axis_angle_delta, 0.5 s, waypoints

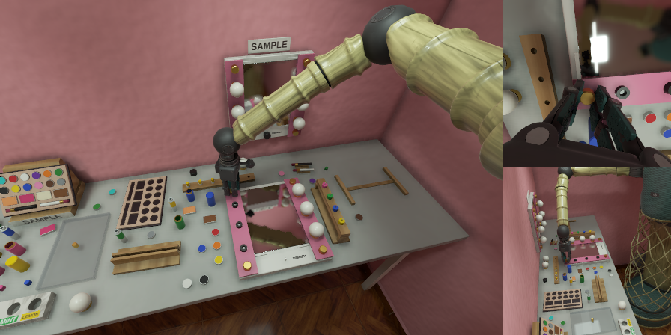R 686 -383 856, -1 1 -100, -48 88 1, 22. Camera 284 7 1541, 43 -55 -72, -79 -61 0

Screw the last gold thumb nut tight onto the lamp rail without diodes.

position: 0.0 0.0 -0.1; rotation: 0.00 0.00 -1.00 54.6; gripper: 0.0
